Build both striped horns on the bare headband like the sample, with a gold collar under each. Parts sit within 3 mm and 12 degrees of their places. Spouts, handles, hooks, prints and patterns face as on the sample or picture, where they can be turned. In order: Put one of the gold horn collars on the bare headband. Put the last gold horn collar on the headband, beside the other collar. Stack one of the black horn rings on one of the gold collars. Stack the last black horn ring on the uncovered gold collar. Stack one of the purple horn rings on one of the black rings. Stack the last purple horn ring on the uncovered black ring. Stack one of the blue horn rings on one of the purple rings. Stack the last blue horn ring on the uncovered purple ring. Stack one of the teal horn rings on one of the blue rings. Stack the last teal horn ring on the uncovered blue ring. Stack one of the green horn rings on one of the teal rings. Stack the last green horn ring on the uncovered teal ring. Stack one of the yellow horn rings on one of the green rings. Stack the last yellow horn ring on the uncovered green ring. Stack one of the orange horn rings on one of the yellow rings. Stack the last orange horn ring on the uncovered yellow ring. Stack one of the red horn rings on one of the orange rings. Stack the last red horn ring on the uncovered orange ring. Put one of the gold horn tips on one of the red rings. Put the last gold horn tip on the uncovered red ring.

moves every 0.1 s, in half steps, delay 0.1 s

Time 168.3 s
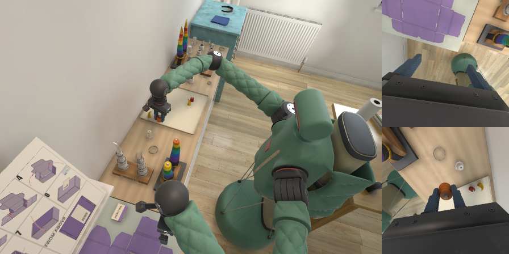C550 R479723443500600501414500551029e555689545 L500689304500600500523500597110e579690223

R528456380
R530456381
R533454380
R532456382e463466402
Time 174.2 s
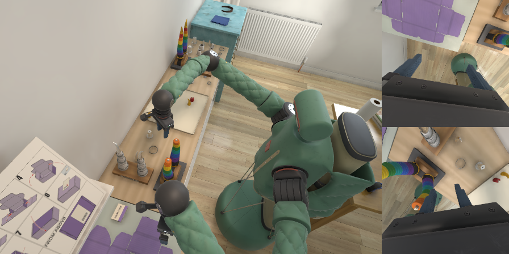C550 R485711416500600499444500583045e545676523 L500689304500600500523500597110e578690223

R475558616500556500500
R476560615500556500500
R476564613500556500500
R477564611500554500500e531532556
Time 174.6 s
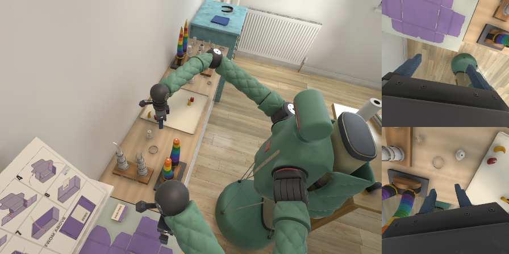C550 R479725440500600500483500598045e553682540 L500689304500600500523500597110e578690223

R478562609500554500500
R476562608500554500500
R476564608500554500500
R476564608502554501500
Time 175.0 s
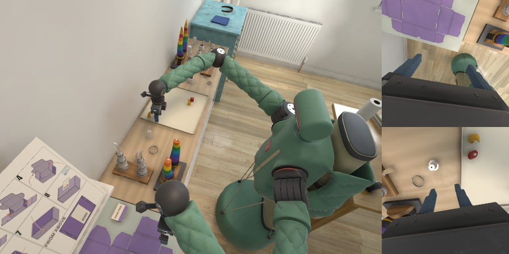C550 R474739463500600499523501597045e562689553 L500689304500600500523500597110e579690223

R476566606502548501500
R481562595500536500500
R485554576500522500500
R490548556502510501500e507524511
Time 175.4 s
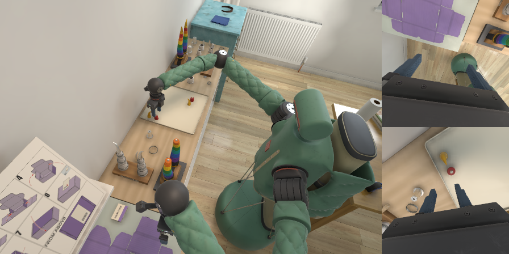C550 R470753485501600499552500585045e569696562 L500689304500600500523500597110e579690223

R495534532e499516502
R499524515499500502500e496512499
R501516503e493510495
Re488512491
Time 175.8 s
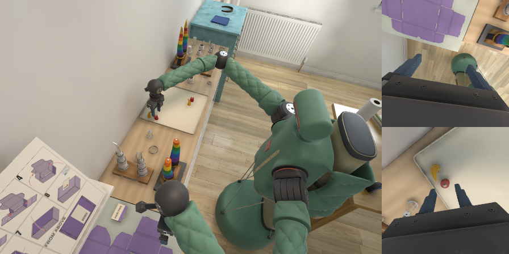C550 R468760491500600500554500584045e572700565 L500689304500600500523500597110e579691223

hold
hold
hold
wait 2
R503498499
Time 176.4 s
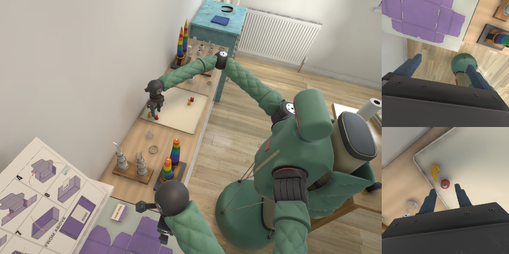C550 R468761490500600500554500584045e572701565 L500689304500600500523500597110e579691223

hold
hold
hold
R501508503
R499520502
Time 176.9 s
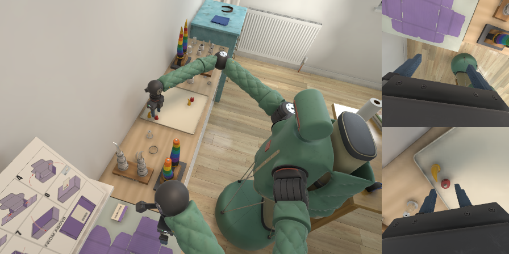C550 R468761490500600500554500584045e571701565 L500689304500600500523500597110e579691223

R499530502500498500500
R501530503
R501522503
R501514503500500500460
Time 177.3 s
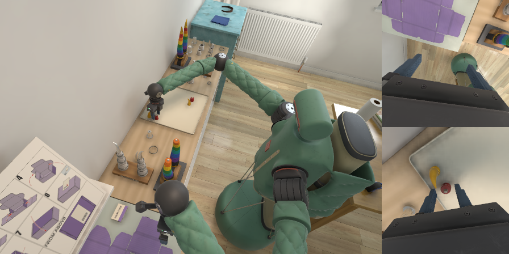C550 R468768490500600500553500585045e571703565 L500689304500600500523500597110e579691223

R502506501500500500460
R504500501500500500460
R502496501500500500469
hold
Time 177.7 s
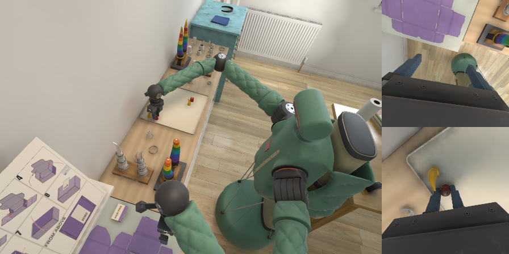C550 R468769490500600500553500585025e571705565 L500689304500600500523500597110e579691223

hold
R504494501
R504478501
R503456497
R510430478
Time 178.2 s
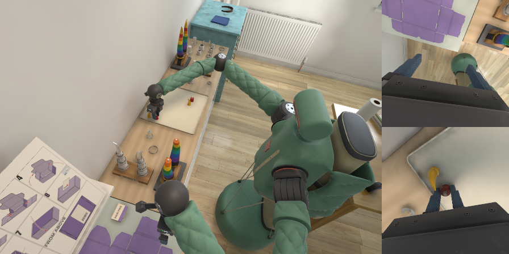C550 R468768490500600500553500585025e571704565 L500689304500600500523500597110e579691223

R521416454500496500500e484464479
R529410432500480500500e479454471
R535412415500462500500e475460468
R540418406500446500500
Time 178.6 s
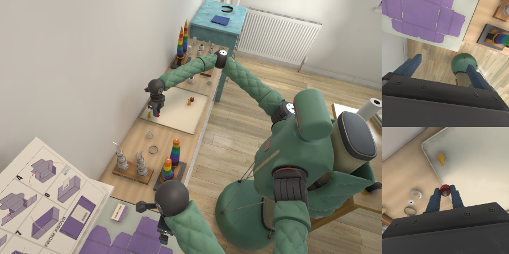C550 R471752481500600500548500588025e569696562 L500689304500600500523500597110e579691223

R541422404500434500500
R542424402498428499500
R542424400498426499500
R542424402500426500500
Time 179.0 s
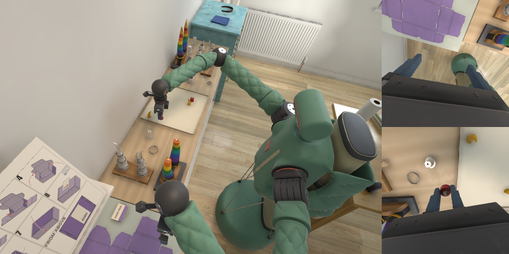C550 R479735461500600500504500600025e564688555 L500689304500600500523500597110e579690223

R540426402500428500500
R542426400500428500500e458470434
R543424399498426499500e459468430
R542422400498426499500
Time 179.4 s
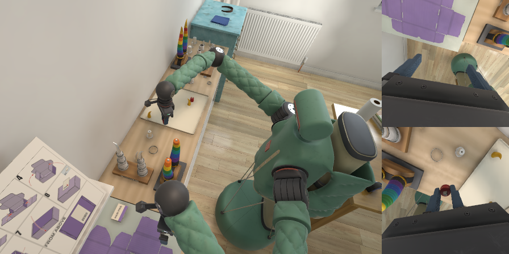C550 R487720439500600500452500588025e556682543 L500689304500600500523500597110e579690223

R541428404500428500500
R540428406500432500500
R540430406500438500500e472456420
R537440416500452500500e487436425
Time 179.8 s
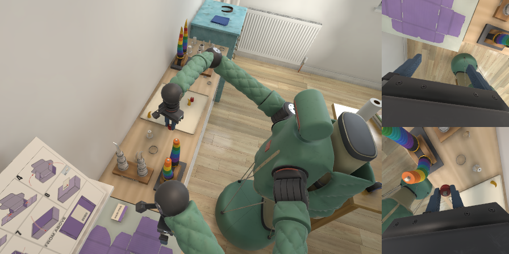C550 R495705418500600500414500551025e549675529 L500689304500600500523500597110e578690223

R532454429500472500500e489452436
R524474451498488499500e485484452
R514492467e485500465
R507506486
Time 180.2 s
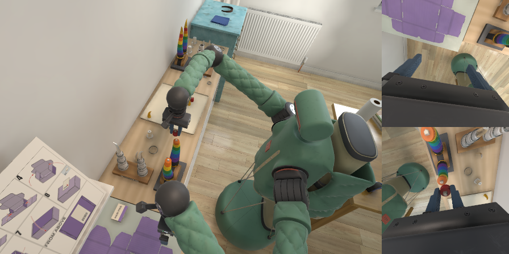C550 R501695402500600501404500529025e547664517 L500689304500600500523500597110e578690223

R506514496
hold
R504500501
hold
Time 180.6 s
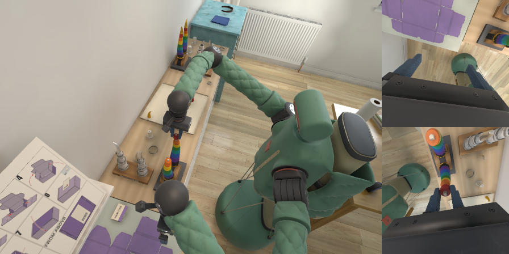C550 R502697399500600500404500529025e546665516 L500689304500600500523500597110e578690223

hold
hold
hold
R503498503
R503498503
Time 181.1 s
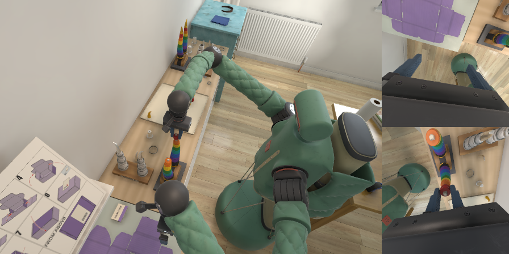C550 R502697399500600500404500529025e546665516 L500689304500600500523500597110e578690223

hold
hold
R504504501500498500500
R504510499
R504514499
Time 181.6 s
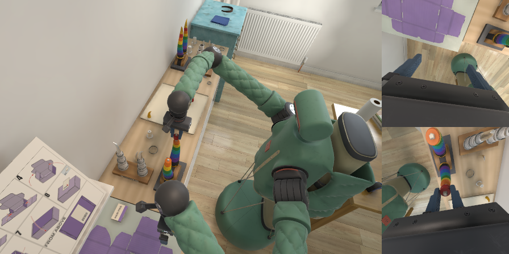C550 R502698400500600500404500528025e546665516 L500689304500600500523500597110e578690223

R504514501
R504514501
R504514501
R502516501
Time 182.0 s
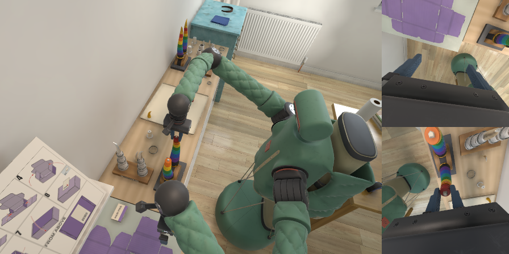C550 R502702399500600500404500528025e545667516 L500689304500600500523500597110e578690223

R501514503
R503512503
hold
R501502503
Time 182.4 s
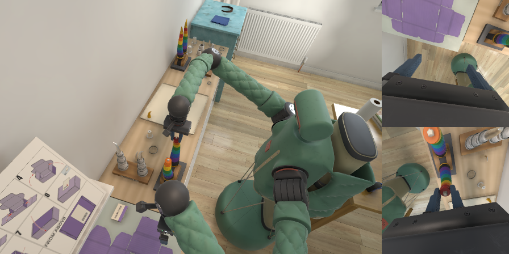C550 R502704399500600500404500528025e545668517 L500689304500600500523500597110e578690223

R501496503
hold
R504496501
hold
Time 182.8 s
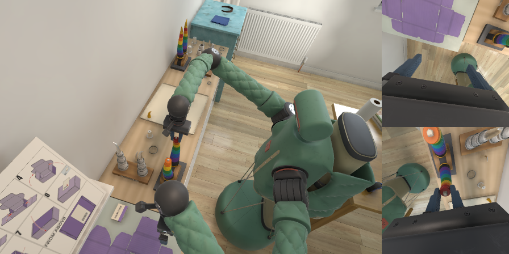C550 R502704400500600500404500528025e545668517 L500689304500600500523500597110e578690223

hold
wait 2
R503496503500500500517
hold
hold
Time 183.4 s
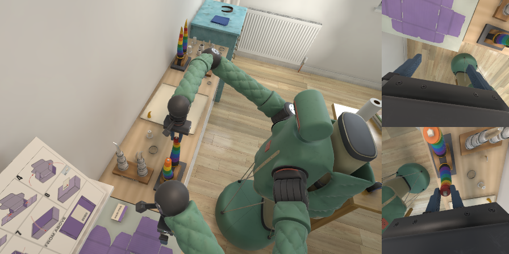C550 R502704400500600500404500528025e545668517 L500689304500600500523500597110e578690223

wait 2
R502498501
R503490503
R504476508
R508476526
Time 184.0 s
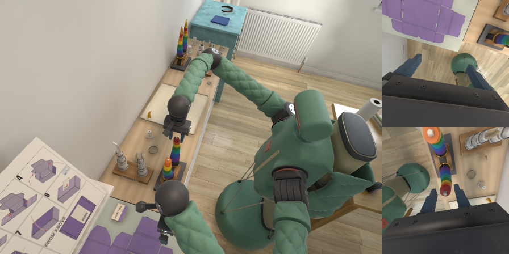C550 R502703400500600500404500528042e545668517 L500689304500600500523500597110e578690223

R512490555
R515510588500500500504
R519528611e536532589
R522540621500498500500e545538599
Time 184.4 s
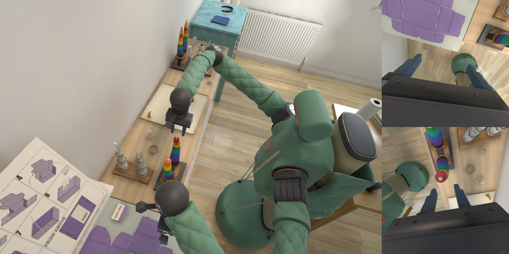C550 R504701410500600500404500528045e550669526 L500689304500600500523500597110e578690223

R523546619e548548598
R523550619500498500500e553552596
R522550623500498500500e560550594
R522548623501496498500e564550589
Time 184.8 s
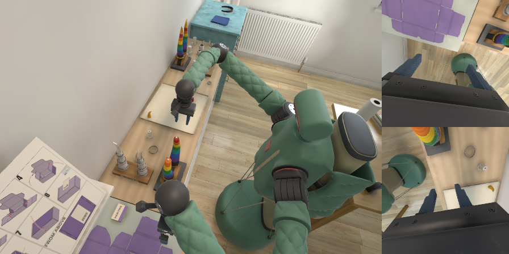C550 R509711436500600500404500527046e562678549 L500689304500600500523500597110e579690223

R522548621e566550581
R522548621500498500500e573550580
R522548621500498500500e577550575
R522548621502498501500e581546570
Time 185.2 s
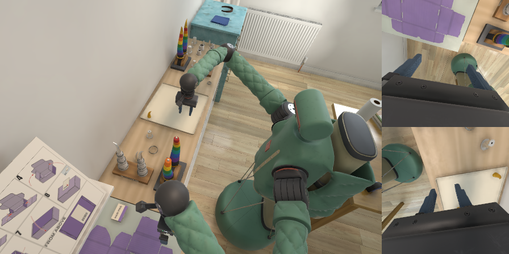C550 R513723462500600499403500525046e579688568 L500689304500600500523500597110e579690223

R524550621502496501500e585546565
R522548621e587544559
R522548621500498500500e587544553
R520548622500498500500e591542550
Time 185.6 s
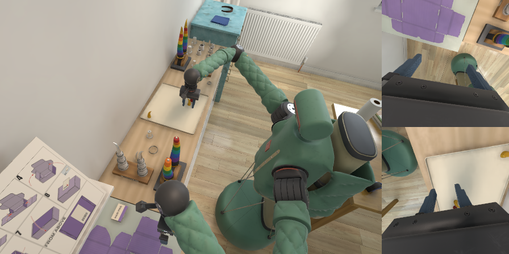C550 R518733487500600500403500522046e599697583 L500689304500600500523500597110e579691223

R521550625500498500500e593540544
R522550623500498500500e589536536
R522550623500498500500e588534532
R522548616500498500500e578532524
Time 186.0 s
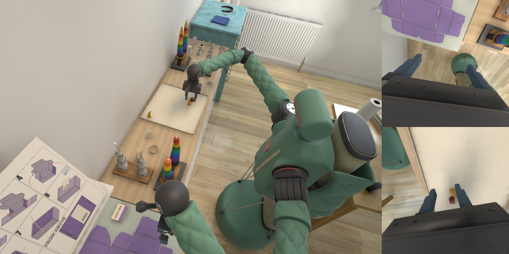C550 R523744513500600500402500521046e620705592 L500689304500600500523500597110e579691223

R520548605502498501500e568526518
R516544585e551522512
R512540562e535518508
R506532536e518512504
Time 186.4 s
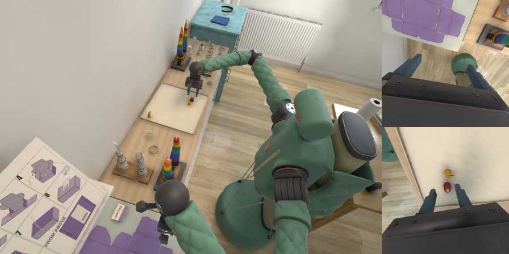C550 R527755535500600500402500520046e637711597 L500689304500600500523500597110e579691223

R503526514e504508501
R502516501e494508500
Re490500498 Le497490503
hold
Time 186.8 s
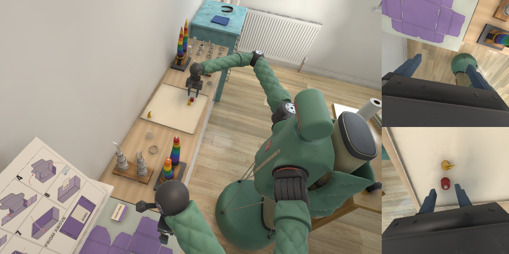C550 R528761539500600500402500520046e640713597 L500689304500600500523500597110e579690223

hold
R502496501
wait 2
R501498498
hold
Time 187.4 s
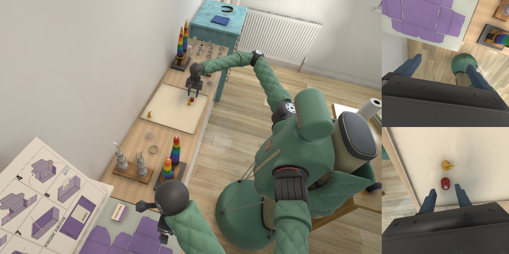C550 R528761539500600500402500520046e640712597 L500689304500600500523500597110e579690223

hold
hold
R502512501
R502526501
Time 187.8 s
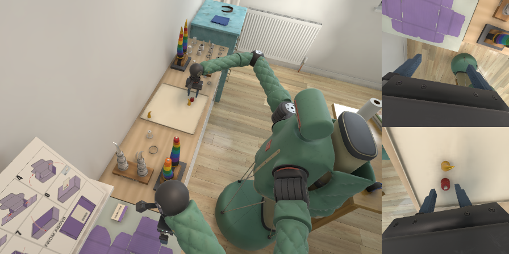C550 R528761539500600500402500520046e640712597 L500689304500600500523500597110e579690223

R502536501
R502538501
R502530501
R502520501500500500460
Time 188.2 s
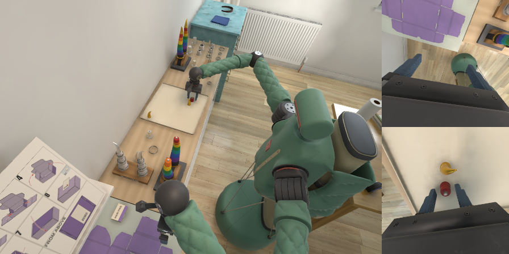C550 R528769539500600500402500520046e640714597 L500689304500600500523500597110e579690223

R502508501500500500460
R502500501500500500460
R502496501500500500460
R502496501500500500474
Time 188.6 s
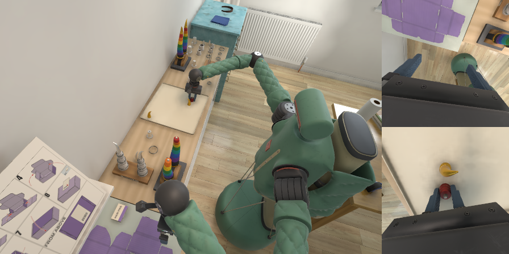C550 R528771539500600500402500520026e640715597 L500689304500600500523500597110e579690223

hold
R501494498
R501478498
R501458496
R498434476
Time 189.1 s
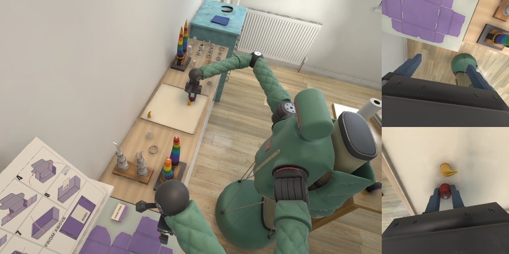C550 R528769539500600500402500520026e640715597 L500689304500600500523500597110e579690223

R492418450e453472489
R487412425
R485416407
R484422398
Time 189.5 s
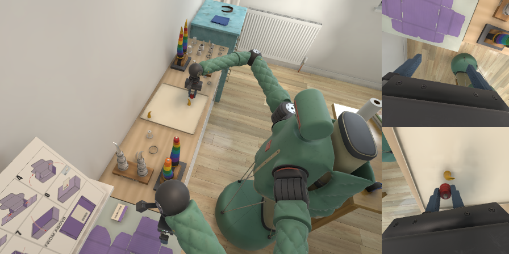C550 R526754529500600500402500520026e632710596 L500689304500600500523500597110e579690223

R484428396500502500500e409464469
R483428394e407460464
R484428392498502499500e406460460
R484430392498502499500e404462453
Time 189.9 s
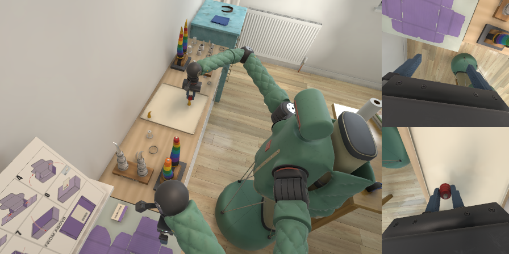C550 R521738507500600501402500521026e614702590 L500689304500600500523500597110e579690223

R482432396e406458447
R482430391499502502500e405456440
R483430394e412456438
R485432395500502500500e414454433
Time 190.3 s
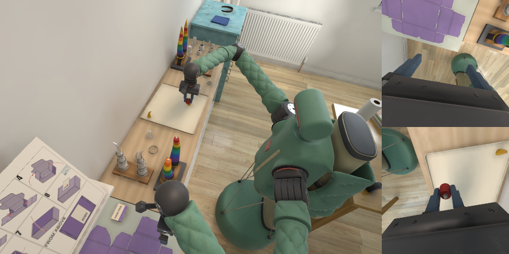C550 R516724484500600500402500522026e595692580 L500689304500600500523500597110e579690223

R483432394500502500500e414454426
R483434394498502499500e418454421
R482436391497502501500e422454416
R482440389499502502500e426454411
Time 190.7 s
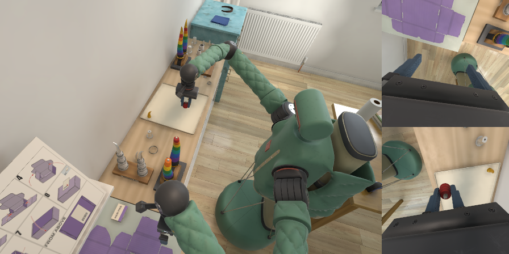C550 R512710461501600500403501523026e577681565 L500689304500600500523500597110e579690223

R483442388499502502500e426456403
R482444385500502500500e430456398
R482448385e436460396
R481452381499502502500e438464390
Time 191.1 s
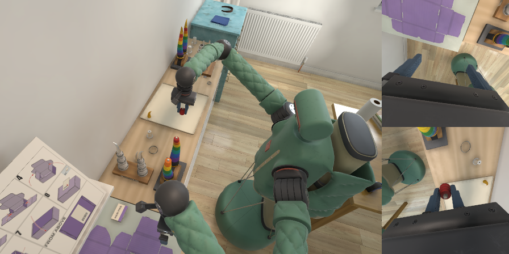C550 R507698437500600501403500525026e563670546 L500689304500600500523500597110e579690223

R481462382499502502500e444468390
R480472380497502501500
R480484380497502501500
R480500378500502500500
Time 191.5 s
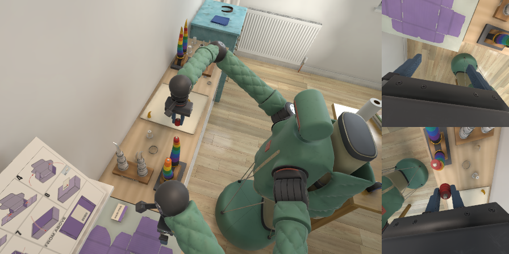C550 R502690411500600500404500526026e551662524 L500689304500600500523500597110e579690223

R481512381500502500500
R483520388
R486522408
R490524433e476512430
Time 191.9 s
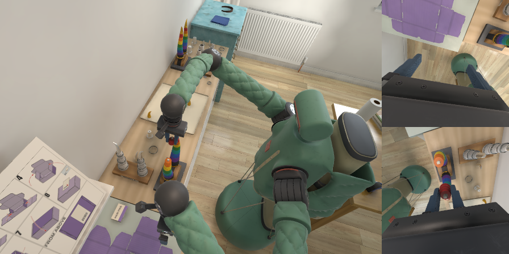C550 R496692385501600501404501528026e542661500 L500689304500600500523500597110e579690223

R495526456e483512452
R499522480
R501518496
R504510501
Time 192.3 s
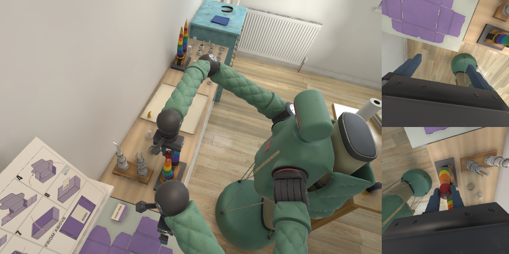C550 R494698374501600500404500528026e539662491 L500689304500600500523500597110e579689223

R504502501
hold
hold
hold
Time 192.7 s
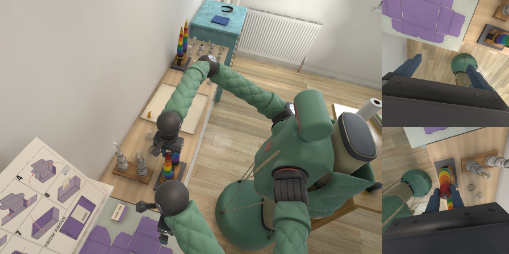C550 R494699374501600500404501528026e538663491 L500689304500600500523500597110e579689223

hold
R503496503
R505496504
hold
hold
